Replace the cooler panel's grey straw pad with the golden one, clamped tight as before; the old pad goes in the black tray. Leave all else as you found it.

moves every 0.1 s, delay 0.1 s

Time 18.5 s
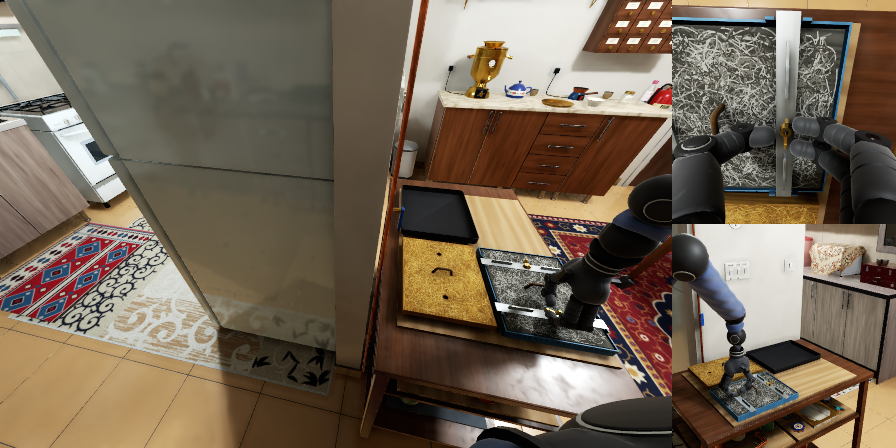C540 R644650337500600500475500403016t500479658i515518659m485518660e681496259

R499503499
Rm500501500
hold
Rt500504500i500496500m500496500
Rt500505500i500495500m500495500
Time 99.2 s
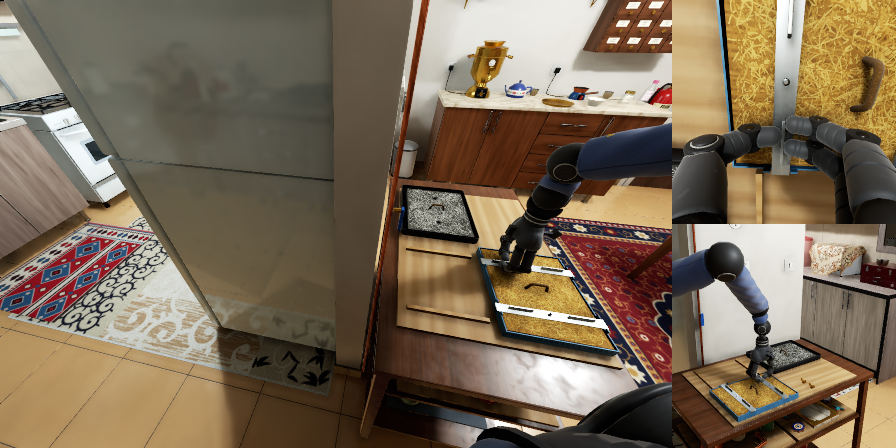C540 R637652380500600500479500402002t500486658i515511660m485511660e673502297

Rt500492500i500508500m500508500
Rt500495501m500507501
Ri500505501
hold
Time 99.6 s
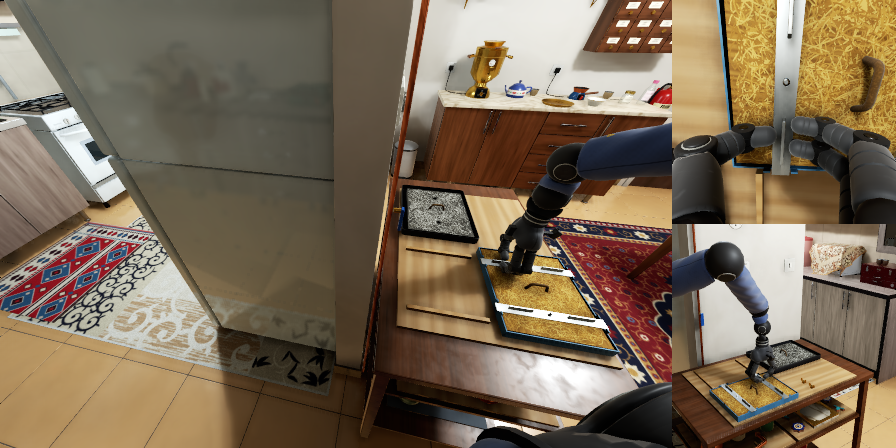C540 R637652380500600500479500402016t500479658i515518659m485518660e673502297

hold
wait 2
R500492499
R500484499
R504478503
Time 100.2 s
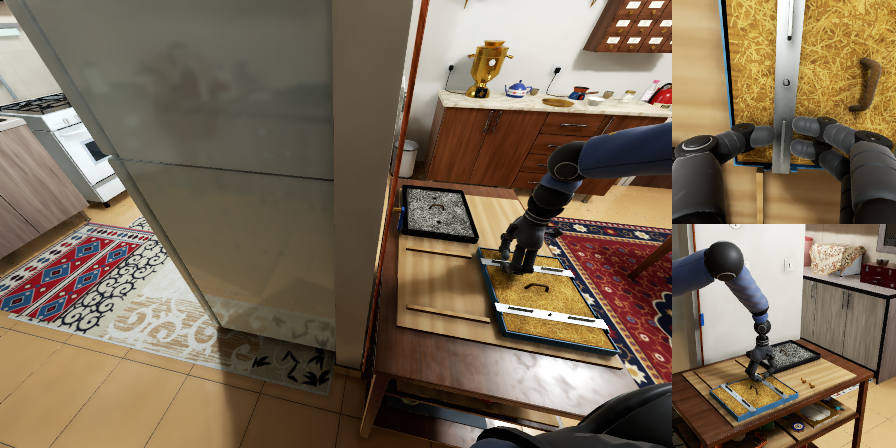C540 R637650380500600500479500402017t500479658i515519660m485519660e673502297

R511478508
R523486517
R533495525
R541499531
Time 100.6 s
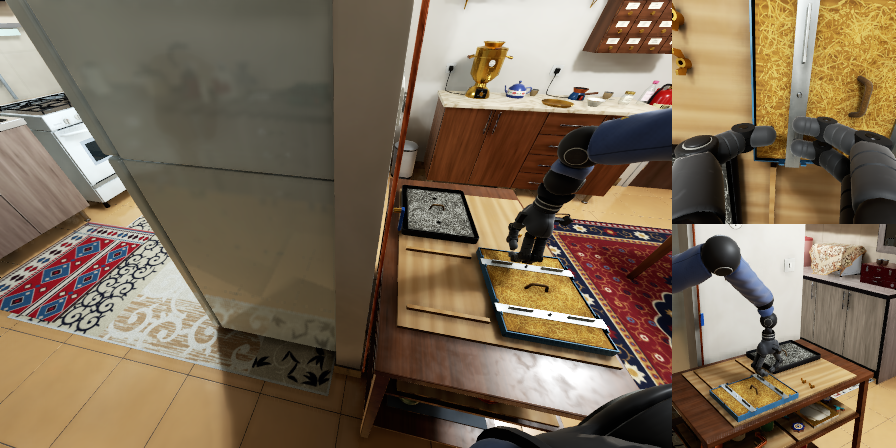C540 R645643386500600500479500402017t500479658i515519660m485519660e672498296

R545498534
R547498535
R546498535
R546498534
